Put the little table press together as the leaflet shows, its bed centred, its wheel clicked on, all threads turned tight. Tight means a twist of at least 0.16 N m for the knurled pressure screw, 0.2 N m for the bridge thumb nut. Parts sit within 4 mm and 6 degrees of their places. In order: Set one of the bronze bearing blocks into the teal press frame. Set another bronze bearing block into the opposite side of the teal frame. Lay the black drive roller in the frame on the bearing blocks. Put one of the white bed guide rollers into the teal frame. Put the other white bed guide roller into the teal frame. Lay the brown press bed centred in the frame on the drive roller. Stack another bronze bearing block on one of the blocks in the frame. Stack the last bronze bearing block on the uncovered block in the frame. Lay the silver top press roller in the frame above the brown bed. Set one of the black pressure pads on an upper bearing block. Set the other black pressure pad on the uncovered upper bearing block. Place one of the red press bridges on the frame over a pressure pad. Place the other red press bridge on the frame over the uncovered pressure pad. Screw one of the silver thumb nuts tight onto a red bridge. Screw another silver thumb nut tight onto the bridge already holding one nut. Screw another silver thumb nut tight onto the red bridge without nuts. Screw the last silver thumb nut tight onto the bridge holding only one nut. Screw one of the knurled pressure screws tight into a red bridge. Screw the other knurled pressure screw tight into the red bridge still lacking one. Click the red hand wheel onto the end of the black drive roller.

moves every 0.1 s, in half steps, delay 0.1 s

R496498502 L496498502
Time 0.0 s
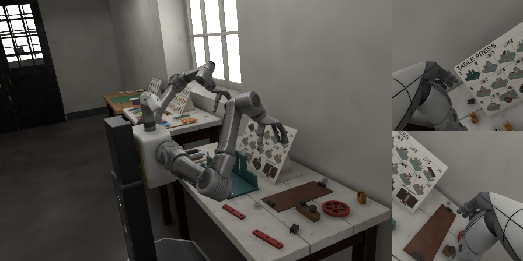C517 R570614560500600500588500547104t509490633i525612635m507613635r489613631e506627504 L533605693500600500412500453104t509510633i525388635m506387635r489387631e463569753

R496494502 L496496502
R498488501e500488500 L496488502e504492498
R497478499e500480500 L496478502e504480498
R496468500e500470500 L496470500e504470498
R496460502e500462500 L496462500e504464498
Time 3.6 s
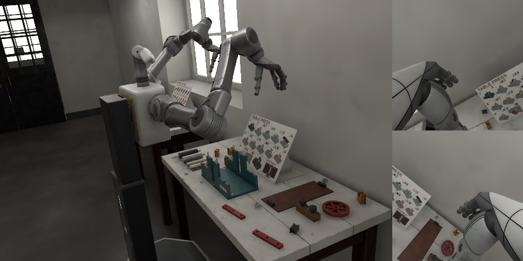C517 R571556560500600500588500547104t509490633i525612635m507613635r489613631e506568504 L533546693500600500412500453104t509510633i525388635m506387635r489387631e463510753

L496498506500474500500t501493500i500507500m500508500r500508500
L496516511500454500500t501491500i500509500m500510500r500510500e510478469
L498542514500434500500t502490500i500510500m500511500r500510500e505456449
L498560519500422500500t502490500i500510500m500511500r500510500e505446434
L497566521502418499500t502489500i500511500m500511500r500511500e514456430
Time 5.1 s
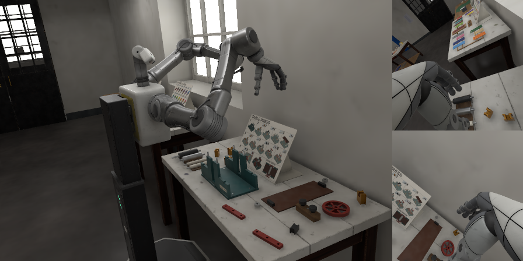C517 R571556560500600500588500547104t509490633i525612635m507613635r489613631e507568504 L533596708500600500579500439055t513485634i525414636m506413636r489413631e486522735

L499580522499418498500
L499580522499418498500
L499578522499418498500
L499576522499418498500
L500576520497418499500e489560547
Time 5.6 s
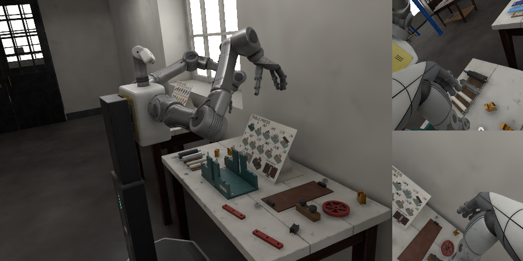C517 R571555560500600500588500547104t509490633i525612635m507613635r489613631e507568504 L534619714500600501599500513055t513485634i525414636m506414636r489413631e488540747

L502574519497418499500
L504572518499418498500
L504572518499418498500
L506572517498418496500
L507570515498418496500
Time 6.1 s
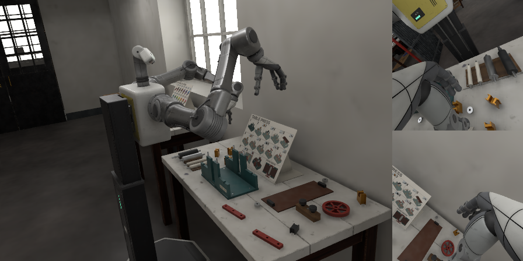C517 R571555560500600500588500547104t509490633i525612635m507613635r489613631e506568504 L535640718499600500560500580055t513485634i525414636m506414636r489413631e480554761

L508566512498418496500e459536545
L510566511500418496500
L512566508500418496500
L514564507498420496500
L512554503498434496500
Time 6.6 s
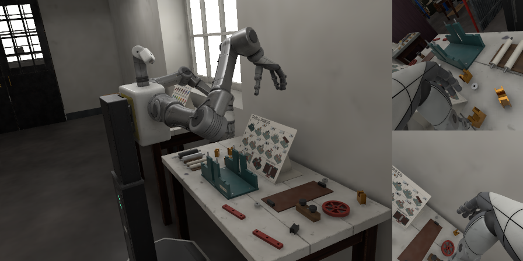C517 R570555560500600500588500547104t509490633i525612635m507613635r489613631e506568504 L539659721499600500486500599055t513485634i525414636m506414636r489413631e470564771

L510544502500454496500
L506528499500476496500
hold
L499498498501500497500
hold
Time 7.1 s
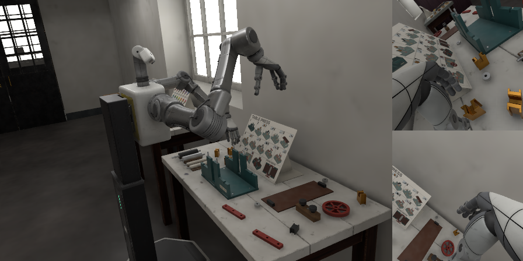C517 R571555560500600500588500547104t509490633i525612635m507613635r489613631e506568504 L541668721500600500458500591055t513485634i525414636m506414636r489413631e469568773

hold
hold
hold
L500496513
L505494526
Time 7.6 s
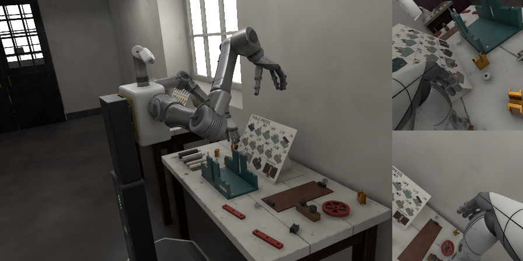C517 R571555560500600500588500547104t509490633i525612635m507613635r489613631e506568504 L541668721500600500458500591055t513485634i525414636m506414636r489413631e468568773

L518496538500498500500
L527500545
L526502537500498500500
L519500527
L509498514
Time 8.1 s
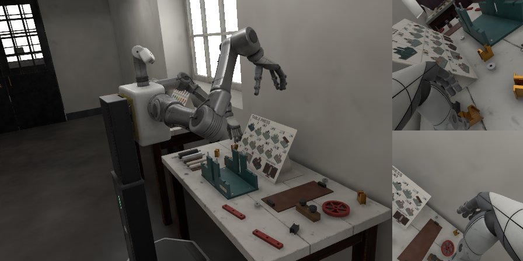C517 R571555560500600500588500547104t509490633i525612635m507613635r489613631e506568504 L547668731500600500457500590055t513485634i525414636m506414636r489413631e469571772

hold
hold
hold
hold
hold
hold
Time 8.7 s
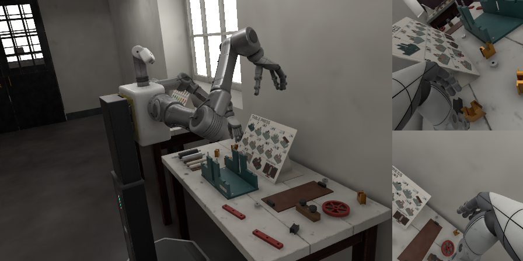C517 R571555560500600500588500547104t509490633i525612635m507613635r489613631e506568504 L548668732500600500457500590055t513485634i525414636m506414636r489413631e469571772

L496498500
hold
L496498502
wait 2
L490512498t501496500i500504500m500504500r500504500
L485526496500498500500t501493500i500507500m500508500r500507500
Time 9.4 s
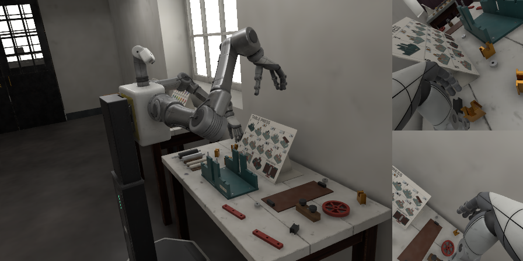C517 R571555560500600500588500547104t509490633i525612635m507613635r489613631e506568504 L548668732500600500457500590054t513485634i525414636m506414636r489413631e469571772

L485534496t502490500i500510500m500510500r500510500
L489534496t502489500i500511500m500511500r500511500
L492532497t502490500i500511500m500511500r500511500
L496526500t502490500i500511500m500511500r500511500
Lt502490500i500507499m500506499
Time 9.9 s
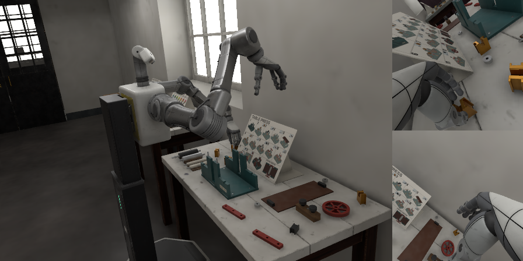C517 R571555560500600500588500547104t509490633i525612635m507613635r489613631e506568504 L545677731500600500456500590025t515471634i525429636m506430636r489428631e469578772

L498502501t501497500i500504500m500506500r500505500
Lt500498499i500504499m500502499r500501500
Lt501491497i499509498m500503499r500503499
Lt501483494i498511496m500503498r500503499
Lt502481494i498511496
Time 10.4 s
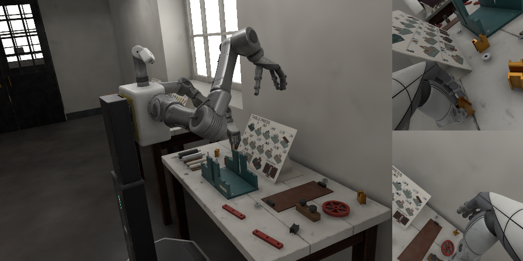C517 R571555560500600500588500547104t509490633i525612635m507613635r489613631e506568504 L545678731500600500456500590016t516468634i525434636m506436635r489433632e469578772

Lt502481494i498512496m500504499r500503499
Lt501482494i499513496
L496496500t501482494
L493478499t501482494m500502499
L484458499500506500500t501482495m500501500r500504499
L452444491500524500500t501482495
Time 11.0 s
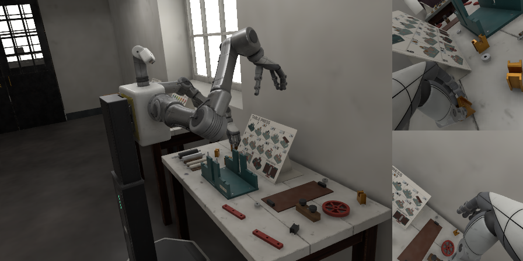C517 R571556560500600500588500547104t509490633i525612635m507613635r489613631e506568504 L545676731500600500456500590014t516466634i525434636m507439634r489433632e468574773

L417436483500542500500t501482495
L403428481500552500500t501482494
L406424482498554501500t501482494
L417428483498550501500t501482494r500505498
L432436487499542503500t501482494e486448502
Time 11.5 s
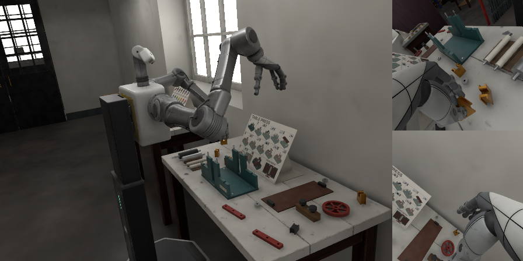C517 R570555560500600500588500547104t509490633i525612635m507613635r489613631e506568504 L523658727501600500496500600014t516466634i525433636m507439635r489433632e459558779

L447456491499530503500t501482494e491464500
L459474493499522503500t501482494e494482501
L474488497t501482494e501490497
L491494500501504502500t501482494e506494495
Lt501482494
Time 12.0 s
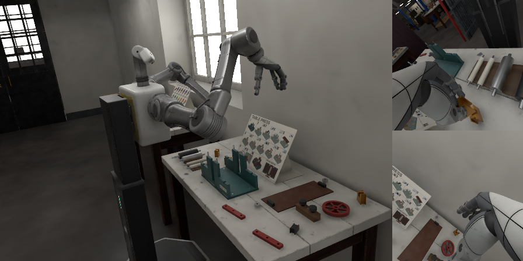C517 R571555560500600500588500547104t509490633i525612635m507613635r489613631e506568504 L513650725501600500517500599014t516466634i525434636m507439635r489433632e457552779

Lt501482494
Lt501482494
Lt501482494 B501494495
Lt501482494 B504484487
Lt501482494m500500499 B507472479
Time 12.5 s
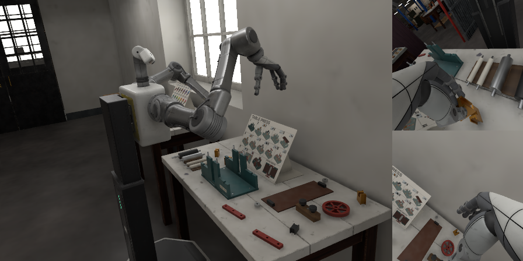C517 R570555558500600500589500546104t509490633i525612635m507613635r489613631e506568500 L514650723500600500519500598014t516466634i525434636m507439635r489433632e461552775

Lt501482494 B509462472
Lt501482494 B510453465
Lt501482494 B511447459
Lt501482494m500500501 B512442455
Lt501482494 B512440454
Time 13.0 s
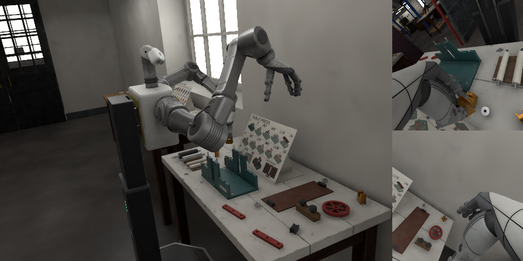C517 R576556519500600500594500535104t509490633i525612635m507613635r489613631e504568468 L541650690500600500531500595014t516466634i525433636m507439634r489433632e497552747

Lt501482494i498514495 B512440454
Lt501482494 B512443456
Lt501482494 B511448460
Lt501482494 B509455466
Lt501482494 B508464472
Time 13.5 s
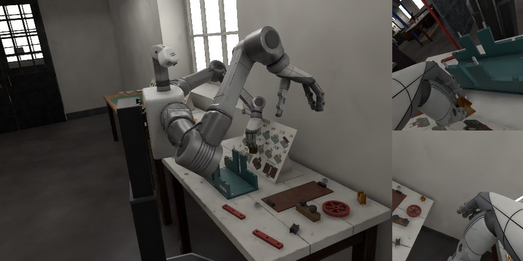C517 R574556469500600501598500519104t509490633i525612635m507613635r489613631e495568433 L568650643500600500546500589014t516466634i526434636m507439635r489433632e532552709

Lt501482494 B506475480
L496498506497500499500t501482494 B503486489
Lt501482494
L496498506t501482494
Lt501482494
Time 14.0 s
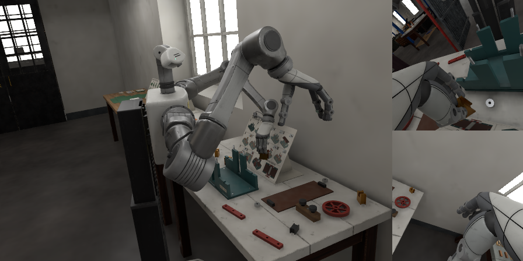C517 R571555455500600500599500514104t509490633i525612635m507613635r489613631e492568424 L574650629500600500551500586014t516466634i526434636m507439635r489433632e540552700

Lt501482494
Lt501482494
Lt501482494m500499500
Lt501482494
Lt501482494
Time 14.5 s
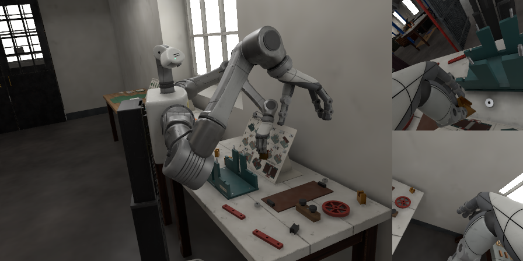C517 R572556454500600500599500514104t509490633i525612635m507613635r489613631e492568424 L574650629500600500551500586014t516466634i526434636m507439635r489433632e540552699

Lt501482494
Lt501482494
L496488500t501482494
L492468502500504500500t501482494
L469454505503516497500t501482494
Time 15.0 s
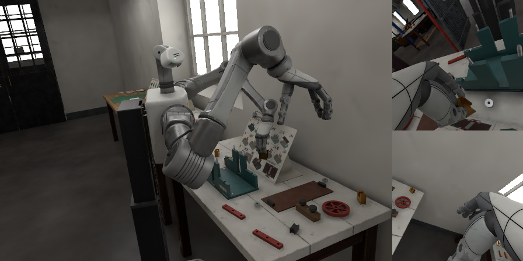C517 R572555455500600500599500514104t509490633i525612635m507613635r489613631e492568424 L574648629500600499551501586014t516466634i526434636m507438635r489433632e539550700

L430454515506536495500t501482494
L401460519510550493500t501482494
L392462519509556491500t501482494
L398464518507554492500t501482494
L413468516507548492500t501482494e481456498
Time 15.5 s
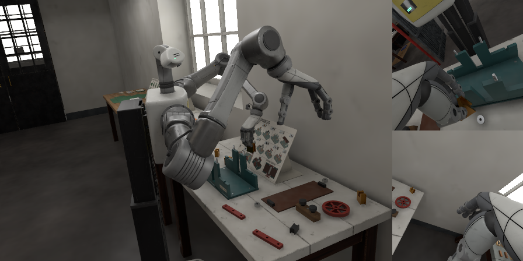C517 R571555455500600500599500514104t509490633i525612635m507613635r489613631e492568424 L553637633508600504580491560014t516466634i526434636m507438635r489433632e532537702

L433482511506536495500t501482494e492470493
L460508505504520498500t501482494e507494490
L482522504501510502500t501482494
Lt501482494
L496500502t501482494
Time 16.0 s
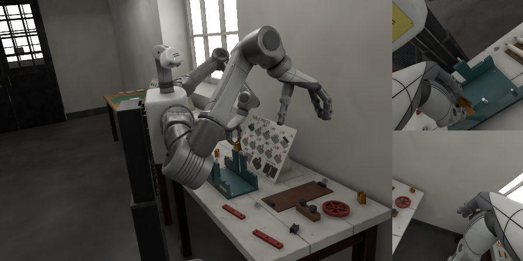C517 R572556455500600500599500514104t509490633i525612635m507613635r489613631e492568424 L541637635513599505591486539014t516466634i526434636m507438635r489433632e532534701

Lt501482494
Lt501482494
L496498502t501482494
Lt501482494m500499501
L499502503497500499500t501482494
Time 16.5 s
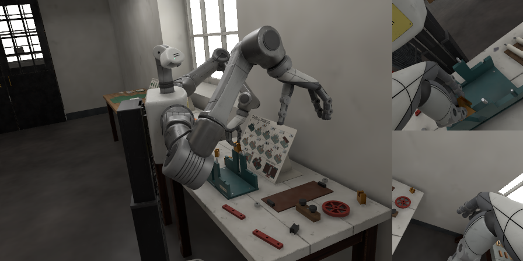C517 R571555455500600500599500514104t509490633i525612635m507613635r489613631e492568424 L541637635512599505591487539014t516466634i526434636m507438635r489433632e532534701

L501506502495500498500t501482494
L498508501t501482494
L498506501t501482494
L498504501t501482494
L501502502t501482494
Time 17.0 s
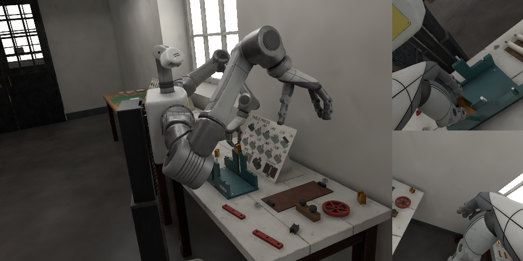C517 R571555455500600500599500514104t509490633i525612635m507613635r489613631e492568424 L541640635513599503591487539014t516466634i526434636m507438635r489433632e532536702

L502500504t501482494
L502498504498500501500t501482494
L502500504496500506500t501482494r500505498
L504504505494500511500t501482494
L505508506493500514500t501482494
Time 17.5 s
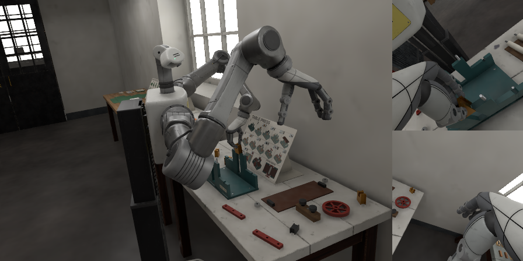C517 R571555455500600500599500514104t509490633i525612635m507613635r489613631e492568424 L542641635508600501591492540014t516466634i526434636m507438635r489433632e533539703

L504510505493500514500t501482494
L503506503495500509500t501482494
Lt501482494
Lt501482494
Lt501482494
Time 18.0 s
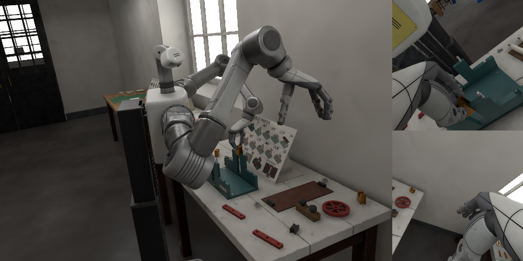C517 R572555455500600500599500514104t509490633i525612635m507613635r489613631e492568424 L543642636501600497592500540014t516466634i526434636m507438635r489433631e534543703

L497498503t501482494
L497510503t501482494
L498524501t501482494
L498538501t501482494
L498548501499500498500t501482494
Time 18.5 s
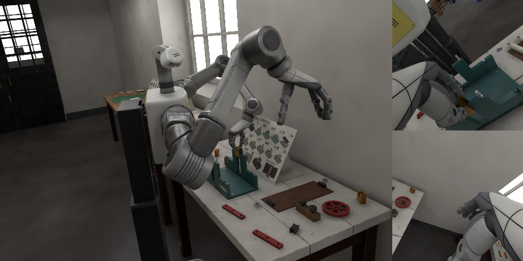C517 R571555455500600500599500514104t509490633i525612635m507613635r489613631e492568424 L543646636501600498592500540014t516466634i526434636m507438635r489433631e536546702

L496552502t501482494i497514495
L497552503t501482494
L498552501t501482494e517534490
L498552501t501482494e519534484
L498550501t501482494
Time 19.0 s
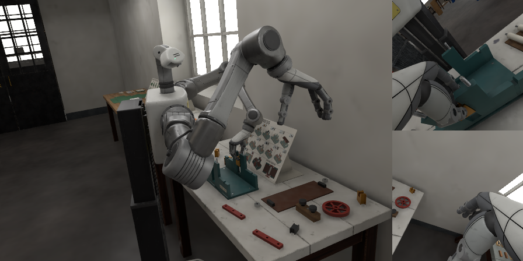C517 R571555455500600500599500514104t509490633i525612635m507613635r489613631e492568424 L543661636501600497592500540014t516466634i524434636m507438635r489433631e540556700

L498544501t501482494
L498530501t501482494
L499520503t501482494
Lt501482494
L498500501t501482494
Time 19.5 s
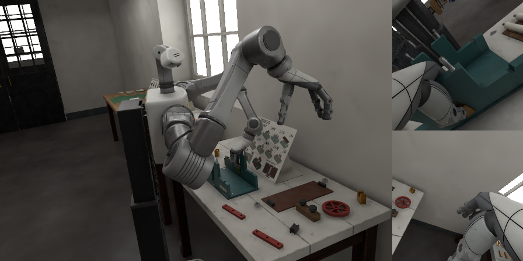C517 R571555455500600500599500514104t509490633i525612635m507613635r489613631e492568424 L543671636501600497592500540014t516466634i524434636m507438635r489433631e542562699

Lt501482494
Lt501482494
Lt500482494
Lt500482494
R500498504 Lt500482494
R502496508500498500500 Lt500482494
R503496512498496501500e514494502 Lt500482494
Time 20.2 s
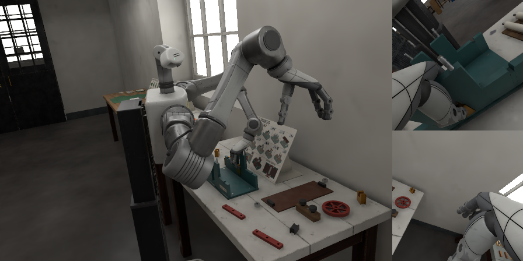C517 R572555456500600500599500514104t509490633i525612635m507613635r489613631e492568424 L543671636502600497592500540014t516466634i524434636m507438635r489433631e542562699

R508494516497496499500e514494502 Lt500482494
R509494520497496499500e517492503 Lt500482494i499514496
R510494522496496500500e520488504 Lt500482494
R511492524496494500500e522484505 Lt500482494
R513490527496494500500e522484505 Lt500482494i498514495
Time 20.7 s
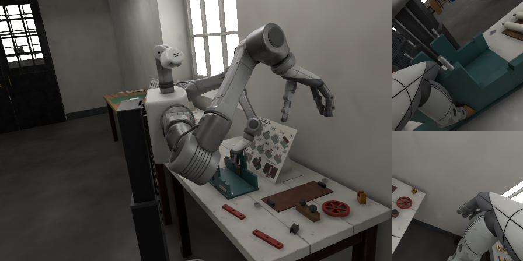C517 R575554460499600497598501519104t509490633i525612635m507613635r489613631e497565425 L543671636501600497592500540014t516466634i525434636m507438635r489433631e542562699

R513488529494494501500e525482506 Lt500482494
R513486529493494499500e526478508 Lt500482494
R513484529493494499500e521474508 Lt500482494
R513484529491494500500e522468510 Lt500482494
R512482530490494498500e522470510 Lt500482494m500500499
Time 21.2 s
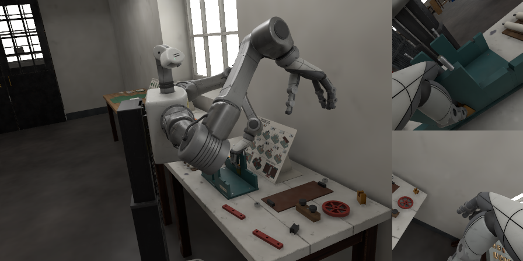C517 R580551467499599489597503524104t509490633i525612635m507613635r489613631e504559427 L543671636501600497592500540014t516466634i525434636m507438635r489433631e542562699

R510480531490494498500e520468510 Lt500482494
R508478527490494498500e516466510 Lt500482494
R506476523490496498500e511464510 Lt500482494
R505474520490498498500e510462511 Lt500482494
R500472515489500496500e505460511 Lt500482494
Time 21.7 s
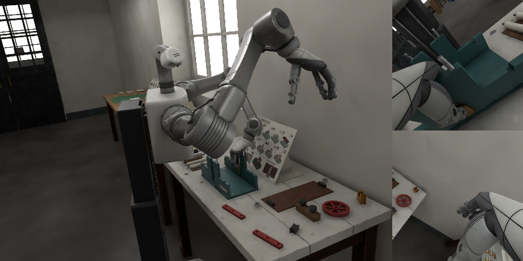C517 R583545474501598479596505528104t509490633i525612635m507613635r489613631e507549430 L543671636501600498592500540014t516466634i525434636m507438635r489433631e542562699

R498472510489502496500e498462510 Lt500482494
R494474505489502496500e493462510 Lt500482494r501505498
R491474500489504496500e488464508 Lt499482494
R489472494492506497500e485468507 Lt499482494
R486472489492506497500e483472506 Lt499482494r500504498
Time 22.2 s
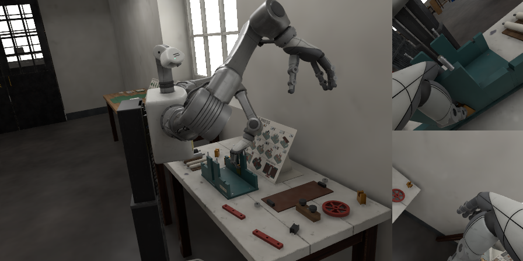C517 R582538473503595470597505524104t509490633i525612635m507613635r489613631e504538433 L543671636501600497592500540014t516466634i525434636m507438635r490433631e542562699

R483474483494506496500e481482502 Lt499482494
R480478481496508495500e477484502 Lt499482494
R477482475497510497500e473488499 Lt499482494r500503499
R476482472498510496500e473490499 Lt499482494m500500501
R477488469501508497500e473500495 Lt499482494
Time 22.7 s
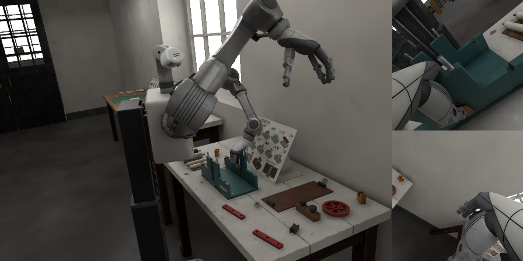C517 R578533467503594466599503516104t509490633i525612635m507613635r489613631e495533433 L543671636501600497592500540014t516466634i525434636m507438635r489433631e542562699

R476492467503508497500e475506494 Lt499482494
R473496466504510498500e472510493 Lt499482494
R473502466505508497500e472514493 Lt499482494
R477508469508508498500e474520492 Lt499482494
R479512470508506498500e479522492 Lt499482494
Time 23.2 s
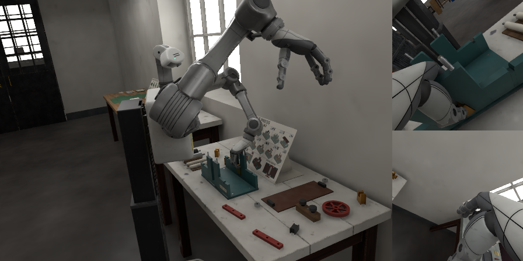C517 R572533458502596471600500508104t509490633i525612635m507613635r489613631e486537431 L543671636501600497592500540014t516466634i525434636m507438635r489433631e542562699

R481516473509506500500e483524492 Lt499482494
R483518477511504499500e485530492 Lt499482494
R487522482511502499500e490534492 Lt499482494
R489526485512500501500e497534493 Lt499482494
R493528490512500501500e495532494 Lt499482494
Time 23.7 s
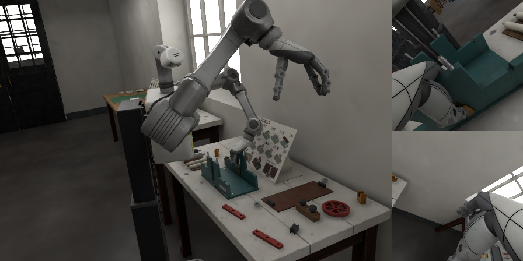C517 R568540451501598481600500506104t509490633i525612635m507613635r489613631e482546428 L543671636501600497592500540014t516466634i525434636m507438636r489433631e542562699

R495528494512500501500e502532495 Lt499482494
R497528499512498501500e506534495 Lt499482494
R501526502509496500500e505532496 Lt499482494
R503526505509496500500e507532497 Lt499482494
R503524507509496500500e510530498 Lt499482494
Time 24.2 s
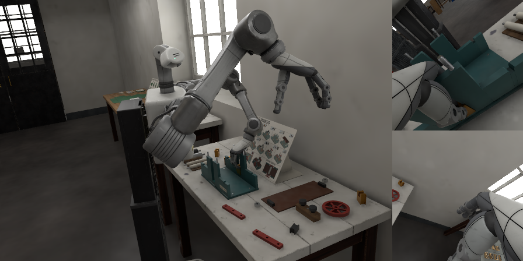C517 R569548451501600491600500508104t509490633i525612635m507613635r489613631e483556427 L543671636501600497592500540014t516466634i525434636m507438636r489433631e542562699

R504522509509496500500e508524498 Lt499482494m500500499
R505520511507496501500e508522498 Lt499482494
R503516512507496501500e515520500 Lt499482494
R503514512507496501500e511520499 Lt499482494r500503499
R505512511504496500500e511514499 Lt499482494
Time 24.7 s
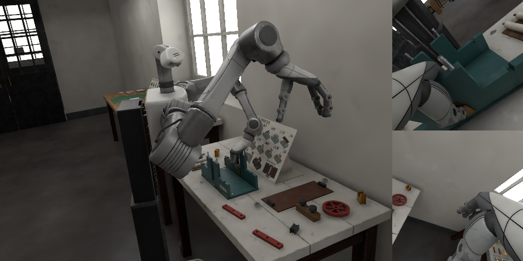C517 R571554454500600499599500512104t509490633i525612635m507613635r489613631e485562427 L543671636501600497592500540014t516466634i525434636m507437635r489433631e542562699

R502510510503496501500e506508499 Lt499482494
R502506508503498501500e504506500 Lt499482494
R501502506e506508499 Lt499482494
R498500505502500499500e504504500 Lt499482494
Re503498501 Lt499482494
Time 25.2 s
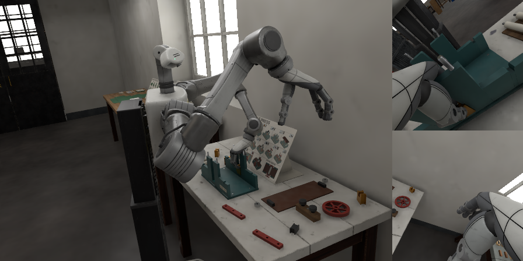C517 R572556455499600500599501514104t509490633i525612635m507613635r489613631e487565427 L543671636501600497592500540014t516466634i525434636m507437635r489433631e542562699

Lt499482494
Lt499482494
Lt499482494
Lt499482494
Lt499482494
R495496503 Lt499482494
Lt499482494
R495496503 Lt499482494
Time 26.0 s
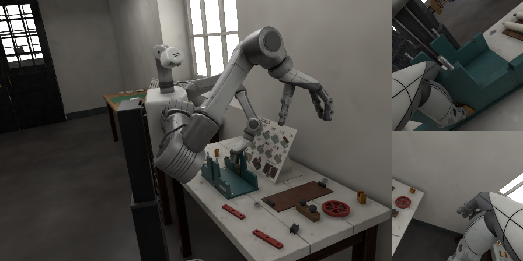C517 R572556455500600501599500514104t509490633i525612635m507613635r489613631e487565427 L543671636501600497592500540014t516466634i525434636m507437635r489433631e542562699

Lt499482494
Lt499482494
Lt499482494
R505504511t500503501i500497501m500497500r500497500 L498500501t499491498i499507498r500501500
R518512525t501507501i500493501m500493500r500493500e496476500 L498500501500502500500t500501500i500501500r500501500e502502499
R536530540499502498500t502510500i500490500m500490500r500490500e489458501 Li500499500m500499500r500499500e502504499
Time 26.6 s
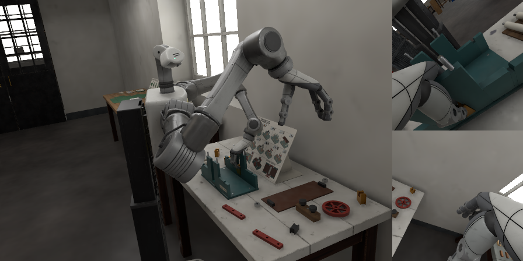C517 R574557457499600501599501514100t509493634i525609636m506610635r489610631e487563427 L543671636501600498592500539016t516467634i525433636m507437635r489432631e542562699

R553554557499504498500t502510500i500490499m500489500r500489500e496452502
R562572566500506500500t502509499i500491499m500489500r500489500e515452504 Lt500500499i500499500m500498500r500498500
R565580569t501509500i500491500m500489500r500489500 Lt500501500i500499500m500497500r500498500
R565584569501504497500t502510500i500490500m500489500r500490500 L496488502t499505500i500495500m500493501r500495500
R562584568500506496500t501505500i500494500m500495500r500495500 L496468502t499508500i499491499m500487500r500492500
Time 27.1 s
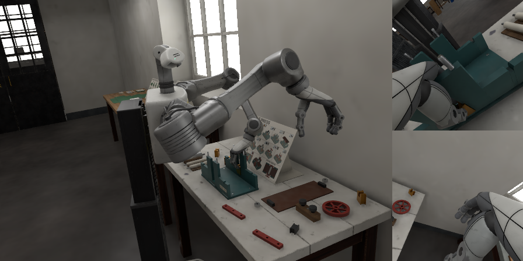C517 R591577474498600500600502509067t512509634i525592635m506592635r489592631e491548428 L543670636501600498592500539021t515470634i525430636m507434635r489429631e542561699

R561584569500506496500t501504500i500495500m500495500r500495500 L496438502t499508500i500491499m500487500r500491500
R561586571501506497500t501504500i500496500m500496500r500496500 L499408503t499504500i500495499m500492500r499494500e479436512
R561586571501504497500t500506500m500498500e596448537 L495392509500498500500r499498500e466426518
R562586568501504497500t501521498i499489499m500494499e606474539 L492388517500494500500e453426526
R565590569501506497500t500501500i500499500m500499500e613490544 L484408542499484503500e430442548
